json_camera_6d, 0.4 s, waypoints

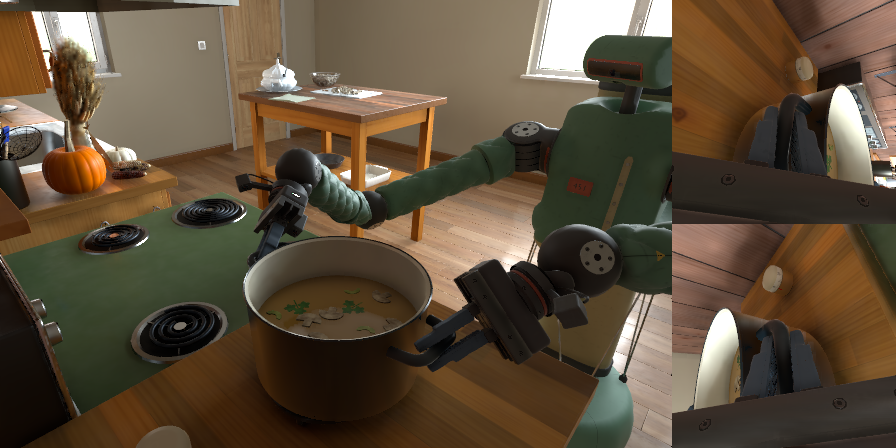R -120 57 692, -23 76 -60, -51 43 74, 14. L 111 150 493, -86 50 -7, -51 -85 15, 14. Camera 492, 0 -90 -43
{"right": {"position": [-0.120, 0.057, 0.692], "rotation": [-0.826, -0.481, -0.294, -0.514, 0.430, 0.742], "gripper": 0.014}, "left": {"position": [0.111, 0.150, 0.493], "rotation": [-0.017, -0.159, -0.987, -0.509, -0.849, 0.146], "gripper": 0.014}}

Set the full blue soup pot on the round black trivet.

{"right": {"position": [-0.125, 0.054, 0.682], "rotation": [-0.824, -0.485, -0.294, -0.519, 0.434, 0.736], "gripper": 0.000}, "left": {"position": [0.100, 0.142, 0.487], "rotation": [-0.016, -0.155, -0.988, -0.508, -0.850, 0.142], "gripper": 0.000}}
